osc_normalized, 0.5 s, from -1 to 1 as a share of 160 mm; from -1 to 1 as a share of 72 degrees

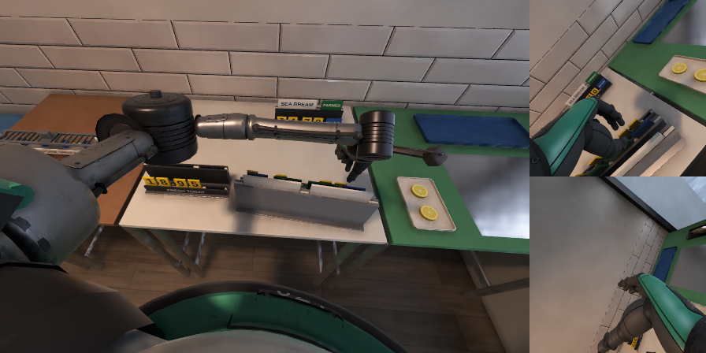R 336 -363 604, 66 75 6, 74 -64 -21, 96, tips 15 -12 123, 21 106 124, 4 106 125, -13 107 122, -28 104 102. L 452 -104 180, -5 0 -100, -100 8 5, 18, tips 15 -30 125, 24 -63 126, 7 -63 125, -10 -40 66, -22 -39 59. Base. Head 15 53. Camera 73 19 612, 58 16 -80, 26 -97 0

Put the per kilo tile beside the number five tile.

[0.000, 0.000, 0.000, 0.000, 0.000, 0.000, -1.00, 0.000, 0.000, 0.000, 0.000, 0.000, 0.000, 0.000, 0.000, 0.000, 0.000, 0.000, 0.000, 0.000, 0.000, 0.000, 0.018, -0.119, -0.165, 0.000, -0.001, 0.091, 0.62, 0.000, 0.000, 0.000, 0.000, 0.000, 0.000, 0.000, 0.000, 0.000, 0.000, 0.000, 0.000, 0.000, 0.000, 0.000, 0.000, 0.000, 0.000, 0.000, 0.000]
